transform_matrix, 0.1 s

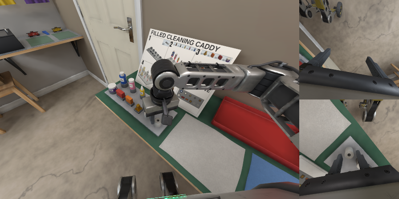R 330 -60 57, 0 1 -100, -23 97 1, 42. L 273 419 205, 0 0 -100, 0 100 0, 110. Base. Head -5 48. Camera 118 -7 413, 67 -6 -74, -9 -100 0
right matrix: -0.973 -0.229 0.000 0.330 -0.229 0.973 0.007 -0.060 -0.001 0.007 -1.000 0.057; gripper: 0.042
left matrix: -1.000 0.001 0.000 0.273 0.001 1.000 0.000 0.419 0.000 0.000 -1.000 0.205; gripper: 0.110
base: 0.000 0.000 0.000
head: -0.086 0.837

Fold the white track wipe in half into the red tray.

right matrix: -0.971 -0.238 -0.004 0.331 -0.238 0.971 0.008 -0.056 0.002 0.009 -1.000 0.090; gripper: 0.052
